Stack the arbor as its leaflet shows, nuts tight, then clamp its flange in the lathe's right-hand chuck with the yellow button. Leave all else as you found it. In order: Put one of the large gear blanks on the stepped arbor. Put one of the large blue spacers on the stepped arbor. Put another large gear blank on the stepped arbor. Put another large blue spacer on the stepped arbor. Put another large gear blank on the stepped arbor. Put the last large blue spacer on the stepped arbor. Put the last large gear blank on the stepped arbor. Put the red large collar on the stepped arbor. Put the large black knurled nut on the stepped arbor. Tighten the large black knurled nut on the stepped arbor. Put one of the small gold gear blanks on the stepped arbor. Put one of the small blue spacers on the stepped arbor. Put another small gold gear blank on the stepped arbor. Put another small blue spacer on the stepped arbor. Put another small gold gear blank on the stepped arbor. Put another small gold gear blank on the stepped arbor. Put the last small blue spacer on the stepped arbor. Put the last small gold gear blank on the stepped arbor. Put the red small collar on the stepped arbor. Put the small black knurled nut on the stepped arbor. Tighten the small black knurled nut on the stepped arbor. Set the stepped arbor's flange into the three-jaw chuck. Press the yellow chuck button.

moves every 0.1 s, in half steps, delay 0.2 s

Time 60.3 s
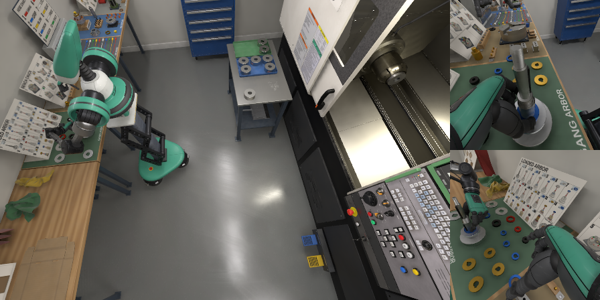C565 R175790518534587463426500433072t515488623i515605624m506544575r490540566l479539560e258761560 L200822450547587517533500406019t515476624i516430625m506455562r490456556l478459551e252761377

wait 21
Lt500500501i499500500m500500502r500501501l501500501
Lt500513502i499487502m500501507r501504504l501500503
Lt500524501i499476501m500501507r500503508l500501505
Lt500525500i500474500m500500506r500501505l501502507
Lt500516499m500500506r500500503
L502498500i500495499m500500505r500500502
Lr500500502
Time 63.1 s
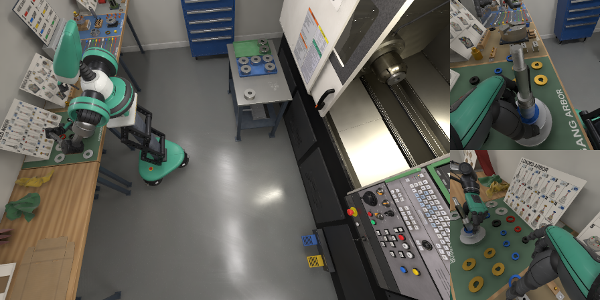C565 R175790518534587463426500433072t515488623i515605624m506544575r490540566l479539560e258761560 L200822450547587517533500406048t515496625i515410626m506456569r490460562l478460556e252761377

Lr500500502l500500501
L496490500r500500502
L490478497
L471474490
L450480482
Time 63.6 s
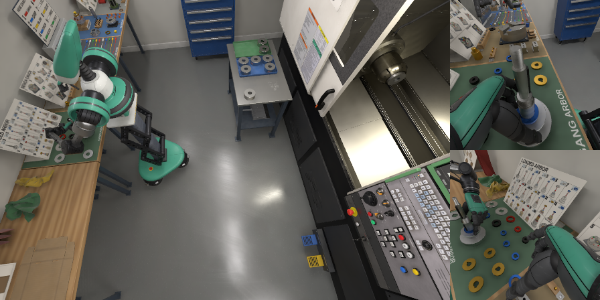C565 R175790518534587463426500433072t515488623i515605624m506544575r490540566l479539560e258761560 L200821450547587517533500406058t515503624i515405625m506456574r490460565l479461559e252761377

L431490469500490500500
L423498456498474500500
L426506446498458500500
L435512441500446502500
L441518436500438502500
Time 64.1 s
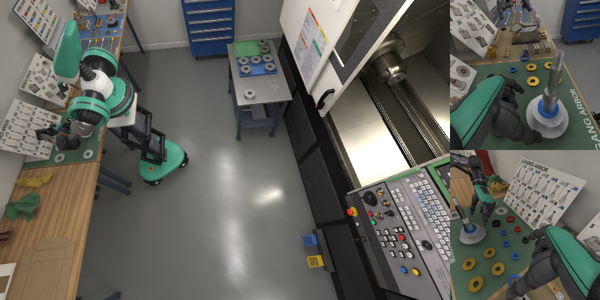C565 R175790519534587463426500433072t515488623i515605624m506544575r490540566l479539560e258761560 L188817445547586519538500407058t515503624i515405625m506456574r490460566l479461560e247757382

L443518436500434502500e528508453
L443518438500434502500
L441518438500434502500
L445518443500436502500
L448518447500440502500
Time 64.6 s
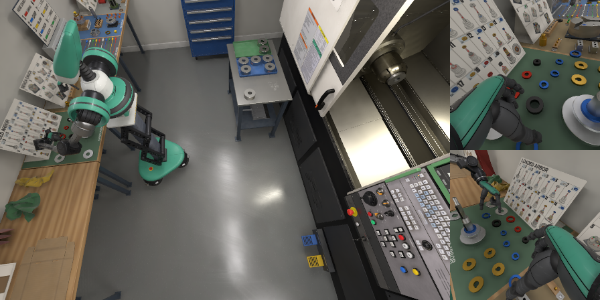C565 R176790518534587463426500433072t515488623i515605624m506544575r490540566l479539560e258761560 L171821430532586539578500437057t515503624i515405625m506456574r490460566l479461560e251758373

L461514459500452502500
L473510472500468502500
L486504484498482502500
L495502493
L498500500500498500500
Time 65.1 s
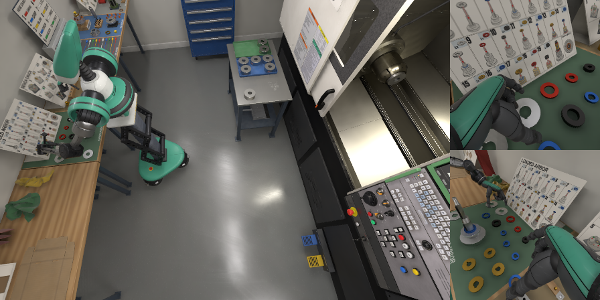C565 R175790518534587463426500433072t515488623i515605624m506544575r490540566l479539560e258761560 L158825418510586549598500481057t515503624i515405625m506456574r490460566l479461560e255759370

hold
hold
hold
L500500500
L496510501
L491522505
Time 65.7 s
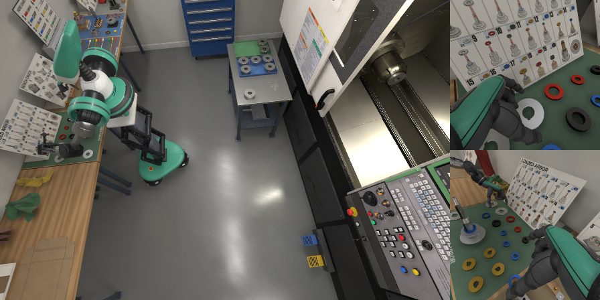C565 R175790518534587463426500433072t515488623i515605624m506544575r490540566l479539560e258761560 L156825416507587549599500486057t515503624i515405625m506456574r490460566l479461560e255759370

L487534506
L485540506
L489536505
L498528502
L500514498
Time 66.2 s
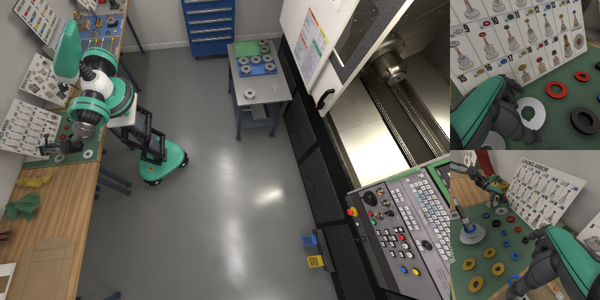C565 R175790518534587463426500433072t515488623i515605624m506544575r490540566l479539560e258761560 L154832417507587550599500486057t515503624i515405625m506456574r490460566l479461560e251760377

hold
hold
hold
L500500500
Lt500495500i500505500
hold
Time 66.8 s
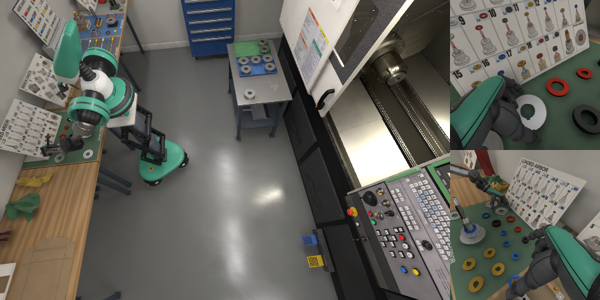C565 R175790518534587463426500433072t515488623i515605624m506544575r490540566l479539560e258761560 L153835417507587549599500486057t515503624i515405625m506456574r490460566l479461560e250760381

Li500505500
Lt500496500i500505500
Lt500496500i500505500
Lt500496500i501500500
Li500504500
Lt500494500i501508500m500500498r500500499l500500498
Lt500493500i500509500m500500497r500500497
Lt500491500i500509500l501500497
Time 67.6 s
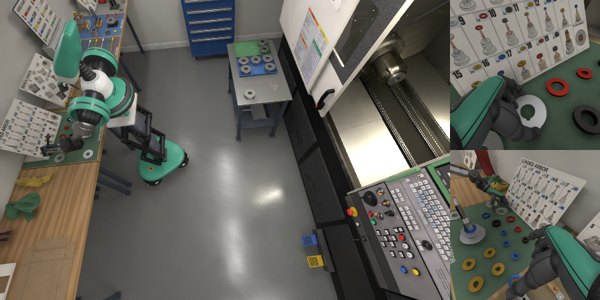C565 R175790518534587463426500433072t515488623i515605624m506544575r490540566l479539560e258761560 L153835417507587549599500486047t516495624i515411625m506456574r490460566l479461560e250760381

Lt500490500i500509500m500500497r500500497
Lt499490499i500510499m500500497r500499498l501499498
Lt499489499i500511499m500500497r500499498l500499498
L500500500t500488499i501512499m500500497r500499498
L500486500t500487499i501514499r500499498l500500498
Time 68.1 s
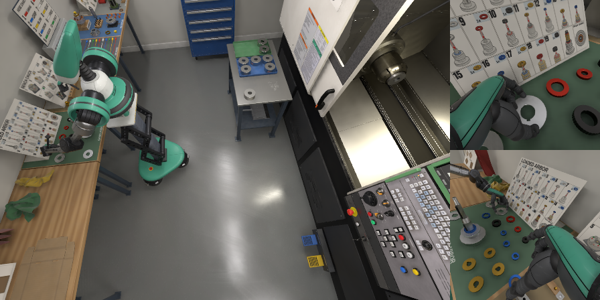C565 R176790519534587463426500433072t515488623i515605624m506544575r490540566l479539560e258761560 L153835418507587549599500486039t516490625i516418625m506456569r490459562l479460556e250760381

L502468500500498500500t500485499i501515499m500500498r500499498l500499498
L508442503500494500500e520486434
L519424506500490500500t501483498i501517498m500499498r500499498l500499498
L535412512500484500500t501481498i501518497m500499498
L550406520500478500500t501480498i501519497m500499498r499499498
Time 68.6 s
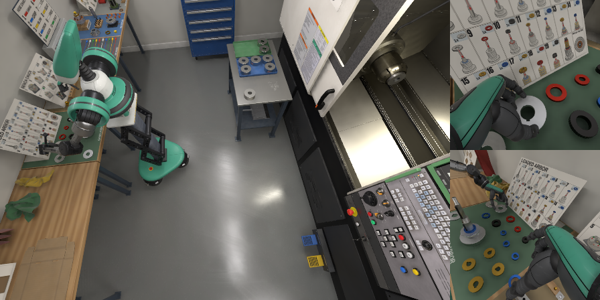C565 R175790519534587463426500433072t515488623i515605624m506544575r490540566l479539560e258761560 L154827418505587549599500489039t515490625i516418626m506456566r490458559l478459553e252759374

L558404523502474500500
L557404525502474500500
L554404523502474498500
L554402523502472498500
L558406523500470500500i501520497m500500499r500500499l500500499
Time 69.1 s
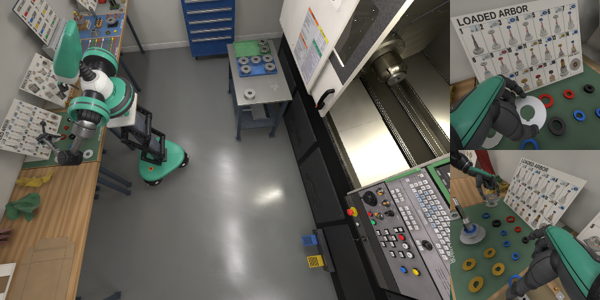C565 R176790518534587463426500433072t515488623i515605624m506544575r490540566l479539560e258761560 L167804423495587549600501510039t515490625i515418626m506455564r489457557l478459552e263753354

L563410528500470500500
L575424532500466498500
L584440537500460498500
L596462540500454498500e493528527
L599480543500450500500e485538542
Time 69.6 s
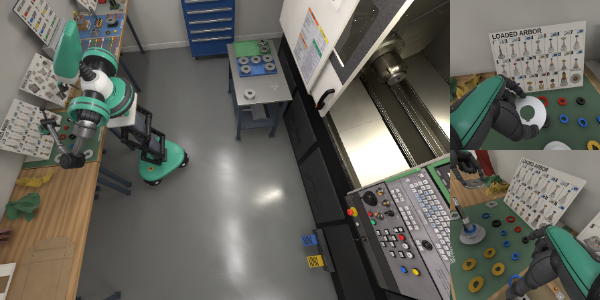C565 R175790518534587463426500433072t515488623i515605624m506544575r490540566l479539560e258761560 L184782430481587546593500537039t515490625i515418626m506455563r490457556l478459551e269752350

L598496540498452500500e481546558
L590502539498456500500e481550568
L571506531500466498500e486542561
L548504522500476498500e490530547
L525506511498488498500e493516527
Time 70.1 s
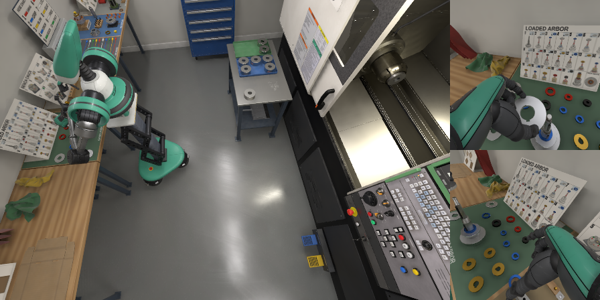C565 R175790519534587463426500433072t515488623i515605624m506544575r490540566l479539560e258761560 L207778439464586535571501571039t515490625i515418626m506455563r490457556l478459551e267762360

hold
hold
hold
L500498500
hold
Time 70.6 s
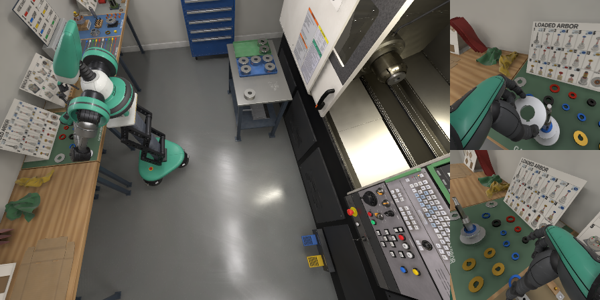C565 R175790518534587463426500433072t515488623i515605624m506544575r490540566l479539560e258761560 L211779441462587532565500576039t515490625i515418626m506455563r490457556l478459551e265766366

L493500505500498500500
L478500515
L462502528500498500500
L451502536500498500500
L453512534
L469530522500498500500
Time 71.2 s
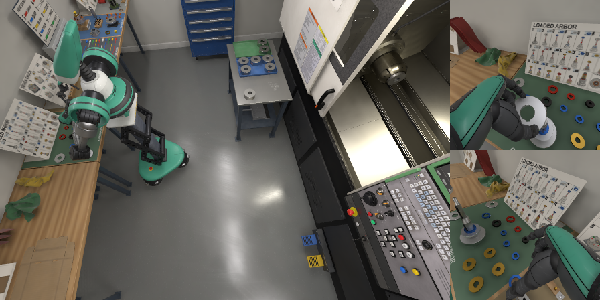C565 R176790518534587463426500433072t515488623i515605624m506544575r490540566l479539560e258761560 L207780444462587532564500577039t515490625i515418626m506455563r490457556l478459551e262766370

L487554508e508508503
L498576502e521512493
L502582498e526514489
L502574498e523514493
L502558498e517510494
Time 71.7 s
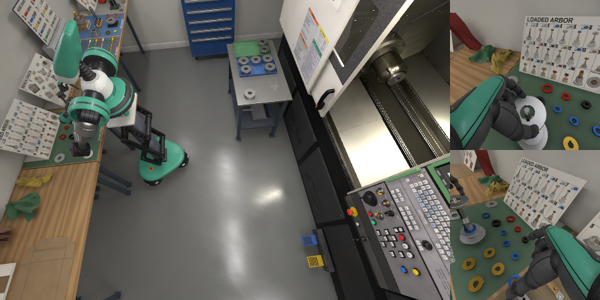C565 R175790519534587463426500433072t515488623i515605624m506544575r490540566l479539560e258761560 L200788449462587531563500578039t515490625i515418626m506455563r490457556l478459551e261768375

L502542500
L500532500
L500528500
L502522500
hold
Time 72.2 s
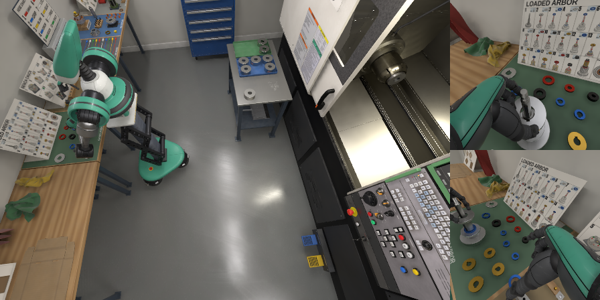C565 R175790519534587463426500433072t515488623i515605624m506544575r490540566l479539560e258761560 L200804449461587531563500578039t515490625i515418626m506455563r490457556l478459551e266771374

hold
hold
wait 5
L500502500
L500506500
L500510500
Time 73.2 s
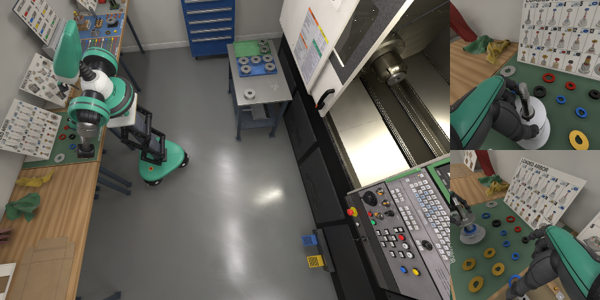C565 R175790518534587463426500433072t515488623i515605624m506544575r490540566l479539560e258761560 L200808449461587531563500578039t515490625i515418626m506455563r490457556l478459551e266772374

L500510500
L500510498
L500512498
L500512498502500500500
L502510500
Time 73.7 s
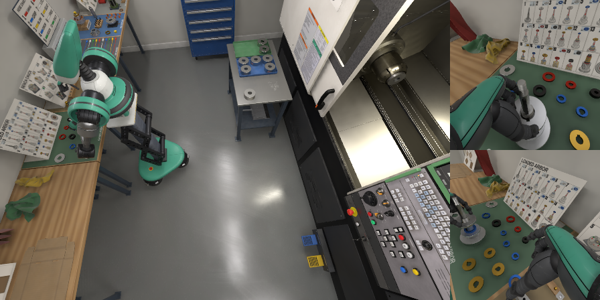C565 R175790518534587463426500433072t515488623i515605624m506544575r490540566l479539560e258761560 L200810449461587531563500578039t515490625i515418626m506455563r490457556l478459551e267772375

L502508500
L500508500
hold
hold
hold
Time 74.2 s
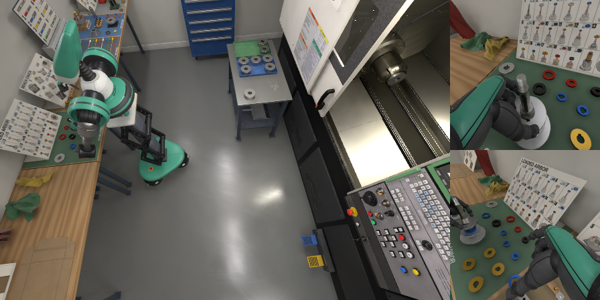C565 R175790518534587463426500433072t515488623i515605624m506544575r490540566l479539560e258761560 L200812449461586532563499578039t515490625i515418626m506455563r490457556l478459551e268773375

L502514500
L502528500e500500500
L502534500
L502528498498500502500
L502518500
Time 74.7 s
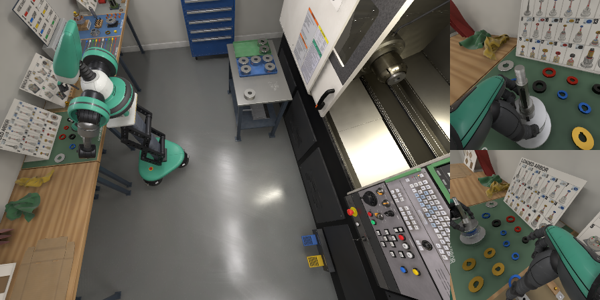C565 R175790518534587463426500433072t515488623i515605624m506544575r490540566l479539560e258761560 L200817449461586532563500578039t515490625i515418626m506455563r490457556l478459551e268773375

L502506500500500500500
hold
hold
hold
L502500500
L502504500
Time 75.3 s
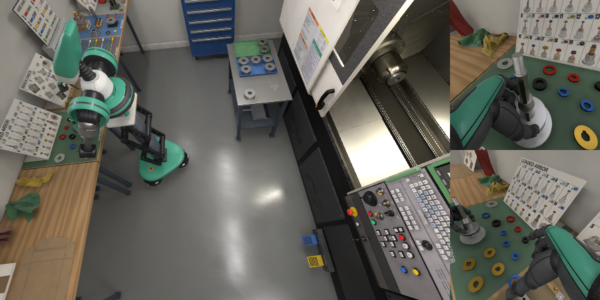C565 R175790518534587463426500433072t515488623i515605624m506544575r490540566l479539560e258761560 L200820449461586532563500578039t516490625i515418626m506455563r490457556l478459551e269773375

L500506498
L500498500
hold
hold
hold
hold
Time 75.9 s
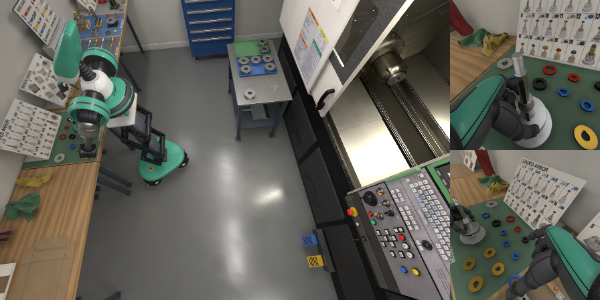C565 R175790519534587463426500433072t515488623i515605624m506544575r490540566l479539560e258761560 L200820449461587532563500578039t516490625i515418626m506455563r490457556l478459551e269773375

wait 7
R502496484500506500500t500502501i500492502
R503494462500512500500t500507502i500487502 Lt500485499i501514499m500501502r500500501l501500501
R506490436500522500500t500512501i500484501 Lt500495500i501503500m500501507r500500504l501502503
R509486414500528500500t500513501i500488500 L502498498t499503500i500495500m500500508r500502509l501502507
R509484398500534500500t500510500i500496500 L504488497t499505500i500493500m500500506l500501504
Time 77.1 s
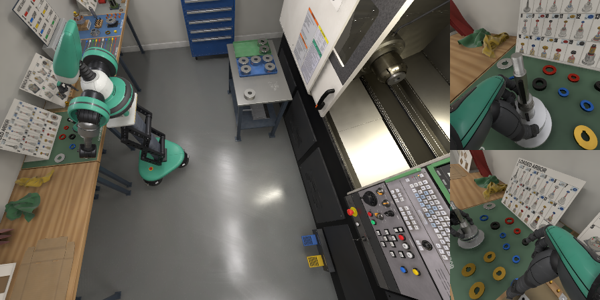C565 R176790514532587461422500437063t515491624i515595626m506544575r490540566l479539560e259762560 L200820449461586532563500578039t515490625i515418626m506455564r490457557l478459552e269773375

R510484390498536500500i500496500 L509478491t500506500i500492500m500500505l500501503
R510484388498538500500i500497500 L525478479i500497500l500500502
R510484388500538500500t500502498 L541482463500502500500t500501500r500500501
R510482388500536502500t500497499 L543482445500510500500
R510482386500536502500t500508500i500489499m500500498r500501499l500500499 L531478431500522500500l501500501e534454407
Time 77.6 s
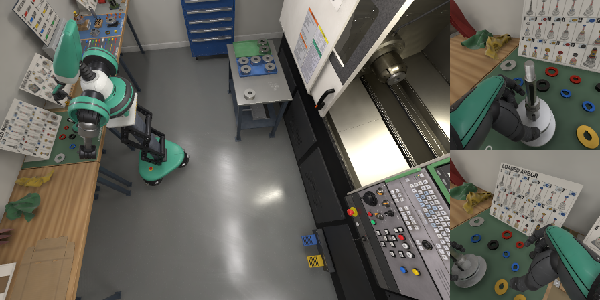C565 R177787490520587454408501461046t515504625i515586625m506544575r490540566l479539560e264767557 L203816447461586532563500578047t515495625i515410626m506456573r490459565l478461557e270773373

R508482386500538500500t500502500i500499500m500500499r500501500l501500500 L505474416500538498500e532422387
R508484386500538500500t500505500i500497500 L482470405500552498500e537394380
R508484388500538500500i500506501m500500501 L468466399500560498500l500500501
R508484388500538500500i500503500 L468464399500564498500
R509484392500536500500 L468464401500564498500
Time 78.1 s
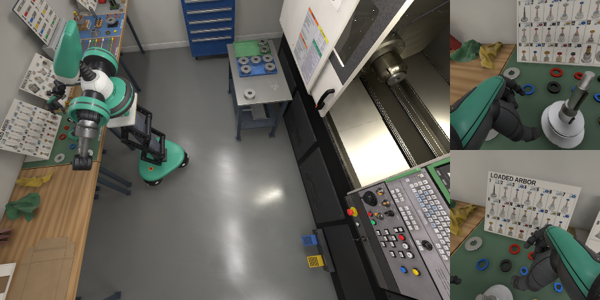C565 R179783458502587450400500496039t515508624i515581625m506544573r490540566l479539560e260776540 L207810427473587541583500555047t515495625i515411626m506456574r490459566l479461559e279758349

R511486399500534500500e467498409 L470464405500560498500
R509492414500528500500e459484438 L472468420502550500500e518420472
R504498436500522500500e461480459 L474472436504538502500
R503504448500520500500e468482466 L478478449502532500500
R504504450500518500500e470480464 L480480451500532500500
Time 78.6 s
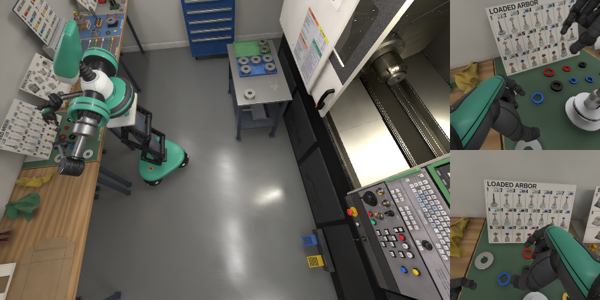C565 R181779434488587451403500523039t515509624i515584625m506544574r490541566l479539560e252778517 L202803406495587549599499511047t515495625i515411626m506456574r490459566l478461560e289732333

R506512454500516500500e482486464 L480480447500534500500
R505526460500514500500e496496465 L481480443500536500500
R504538464500514500500 L481478445502538500500
R504550468500514500500 L477474441502542500500e477522509
R503576478500514500500 L473470426500552498500
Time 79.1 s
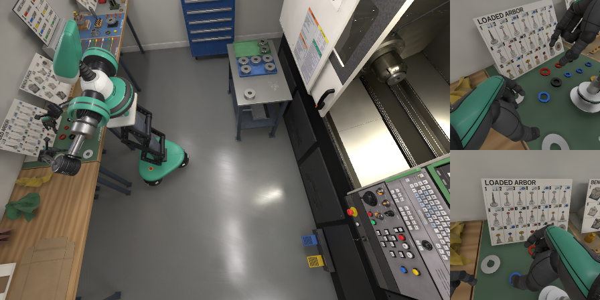C565 R182784421480587454408500540040t515509624i515584625m506544574r490541566l479539560e246774507 L196797390511587548598500479047t515495625i515411626m506456574r490459566l478461560e288726332

R501600488500512500500 L471466414500560498500
R503610494500510500500 L469464413500560500500
R502610500500510500500e523512497 L473470424500552500500
R502604500500508500500e517508496 L481478445500538500500
R502588500500506500500e513506492 L490486467500524500500
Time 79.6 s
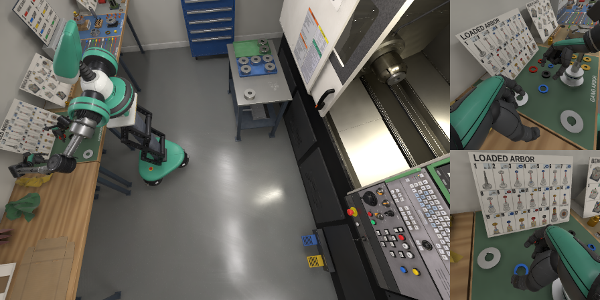C565 R182803417475587457413500549040t515509624i515584625m506544574r490541566l479539560e252777502 L191790372530587540581500441047t515495625i515411626m506456574r490459566l478461560e276731336

R504564500498504500500e511506491 L496494485498512500500
R504538500498504500500
R502516500500502500500
hold
hold
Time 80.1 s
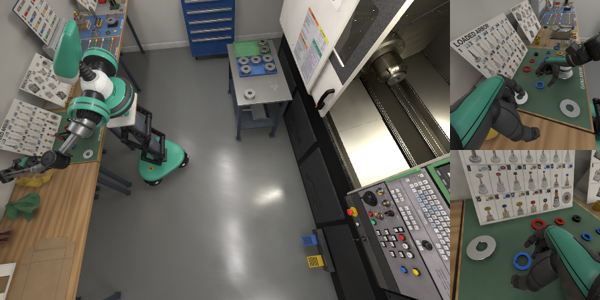C565 R182824417473586457416500554040t515509624i515584625m506544574r490541566l479539560e255779500 L188787363537587534567500426047t515495625i515411626m506456574r490459566l478461560e265732342

hold
hold
R491514505
R485530508
R483538510
R485532508e488492500
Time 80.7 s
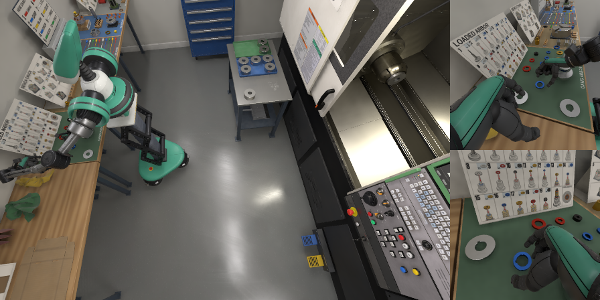C565 R181826417473587458416500554040t515509624i515584625m506544574r490541566l479539560e255779499 L188787363537587533567500426047t515495625i515411626m506456574r490459566l478461560e265732342

R489520505e486492502
hold
hold
hold
hold
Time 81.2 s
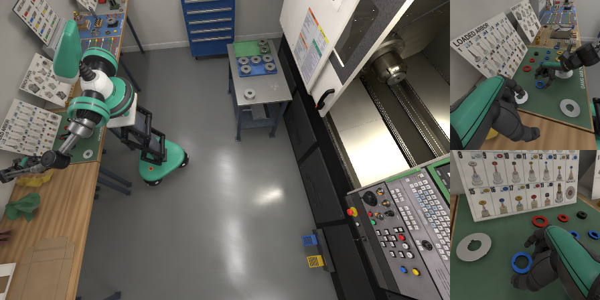C565 R178832419473587458416500554040t515509624i515584625m506544574r490541566l479539560e253777499 L188787363537587533567500426047t515495625i515411626m506456574r490459566l478461560e265731342

hold
R500502502
R500506502
R500510500
R500510498
R502510500
R502510500e494496501
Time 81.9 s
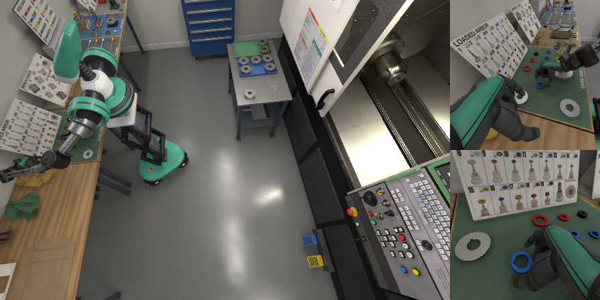C565 R178833419473587458416500554040t515509624i515584625m506544574r490541566l479539560e253777499 L188787363537587533567500426047t515495625i515411626m506456574r490459566l478461560e265731342

R500510500e490494503
R500508500e488494500
R502512500e492496501
R500510500
R500510500
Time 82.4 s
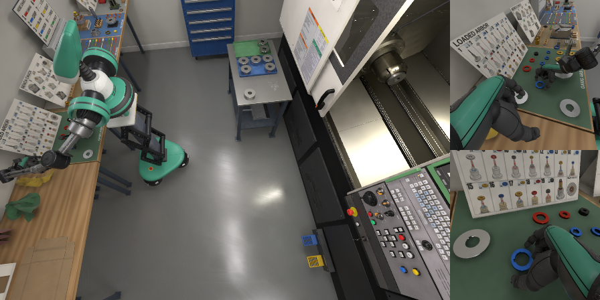C565 R178836419473587458416500554040t515509624i515584625m506544574r490541566l479539560e252777499 L188787363537587533567500426047t515495625i515411626m506456574r490459566l478461560e265732342

R502512500
R500500500
hold
Ri499500500
R500500500
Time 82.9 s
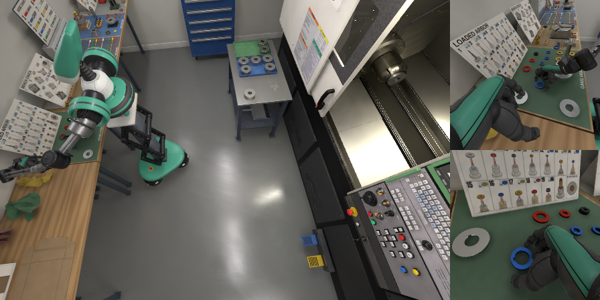C565 R178837419473586458416500554039t516510624i516584625m506544574r490541566l479539560e251776499 L188787363537587533567500426047t515495625i515411626m506456574r490459566l478461560e265732342

hold
hold
R500496500
R500494500
hold
hold
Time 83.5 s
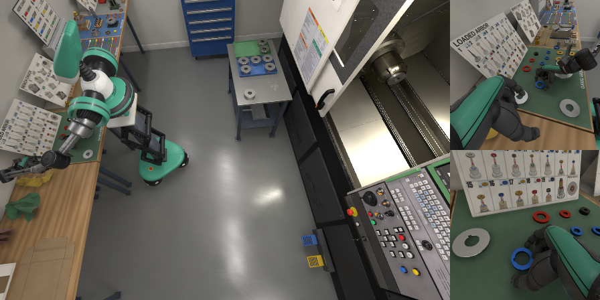C565 R178836419473587458416500554040t515509624i515584625m506544574r490541566l479539560e251776499 L188787363537587533567500426047t515495625i515411626m506456574r490459566l478461560e265732342

hold
Rt500505500i500495500
hold
Ri500495500
Rt500504500i500495500
Ri500495500
Rt500503500i500495500
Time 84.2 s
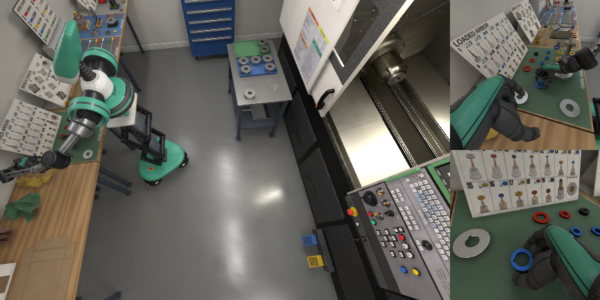C565 R178836419473587458416500554033t515514624i515580625m506544574r490541566l479539560e251776499 L188787363537587533567500426047t515495625i515411626m506456574r490459566l478461560e265732342

Rt500504500i500495500
Rt500504500i500495500
Rt500501500i500499500
Rt500506499i501493499m500500499r500500499l500500499
Rm500500497r500500497l500500498
Rt500508499i501491499
Rm500500497r500500497l500500498
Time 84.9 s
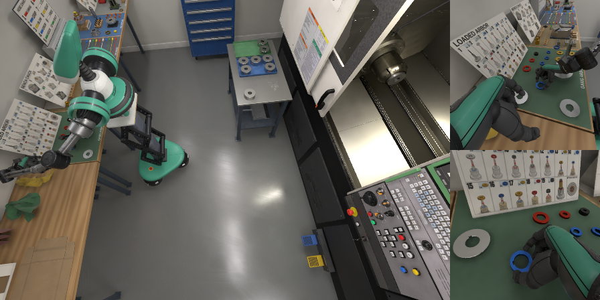C565 R178836419473587458416500554027t515517625i515575626m506544574r490541566l479539560e251776499 L188787363537587533567500426047t515495625i515411626m506456574r490459566l478461560e265732342

Rt500506499i501493499m500500498l500501498
Rt500507499i500493498m500500498r500501498
R502494502t500508499i501492498m500500498r500501498l500501498
R500476502t500509499i501490498m500500497r500501498l500501498
R498446500500496500500t500510498i501490498r500501498
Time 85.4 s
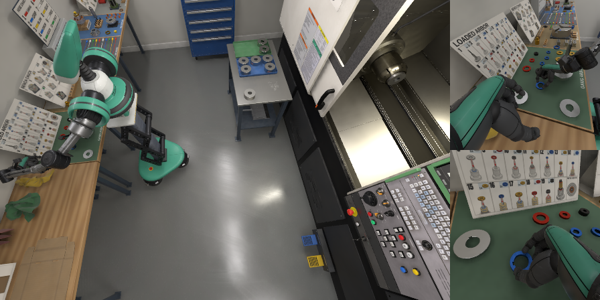C565 R178835419473586458416500554018t516523624i516569625m506544570r490541562l479540556e251776499 L188787363537587533567500426047t515495625i515411626m506456574r490459566l478461560e265732342

R498420500500490500500t500509498i500491498m500500497r500500497l500501498
R498402502500478500500t500508498i500493498m500500497r500501497l500501498e476490545
R497394506500466500500t501510498i501491498l500501498e466484558
R498400514500456500500t501512497i502489497m500501498r499501498l500501498e465478570
R501420522500446500500t501514497i502487497m500501498r499501498e470474581
